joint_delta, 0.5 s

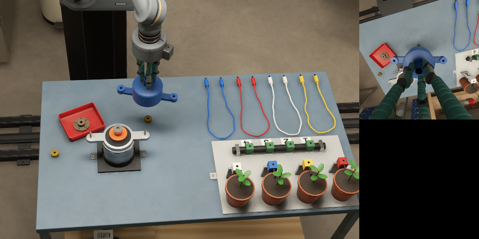R joints 9 -44 23 97 -19 70 -15, 512 184 249, 0 1 -100, -50 86 1, 26. Torso joints 823. Camera 1650 99 1634, -58 10 -81, 7 99 7

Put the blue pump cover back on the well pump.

R527626594297450632200490
